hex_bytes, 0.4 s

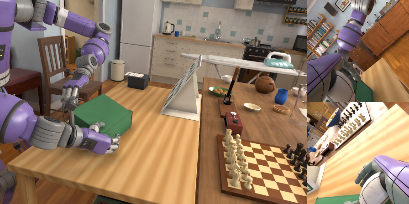R -112 380 650, 13 25 96, 87 43 -23, 45, tips 24 16 124, 21 76 125, 4 77 125, -12 78 122. L -269 357 755, 11 91 -41, 14 39 91, 47, tips 15 -16 125, 21 -78 126, 4 -77 125, -12 -78 121. Base. Camera 1230, 4 36 93, 99 -11 0

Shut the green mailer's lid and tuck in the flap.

8008008008008008007BD7AA8047F88008008008008008008008008006A683A6566188A580E81B800800800800800800800800800800800800800800800
